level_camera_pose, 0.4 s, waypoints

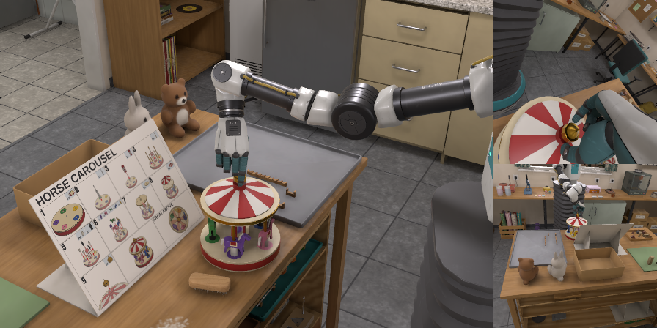R -18 844 1278, 0 100 0, 7 0 -100, 23, tips 15 21 125, 15 73 125, 6 43 74, -10 40 66, -22 39 60. Base. Camera 1860, 0 54 84, 100 0 0
R496711570500600500507500400023t500500500i500500500m500500500r500500500l500500500 B500500500

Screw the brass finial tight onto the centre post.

R496711569500600500505500400013t500507499i500494500
